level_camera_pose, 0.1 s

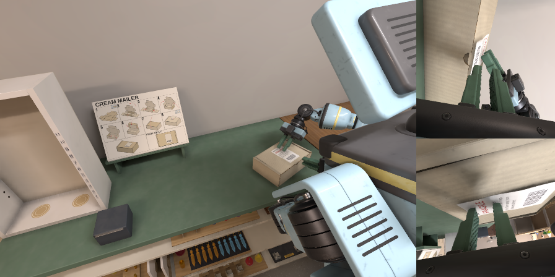R 321 658 803, -59 69 -42, 59 1 -81, 22. L 385 641 675, -58 20 79, -11 -98 16, 13. Base. Camera 753, -5 58 81, 100 8 0
R580664451441569458559501419022 L596660419442520579489402516013 B500500500

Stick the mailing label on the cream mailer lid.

R582664448443570458559499419022 L592655412437519575488402515013
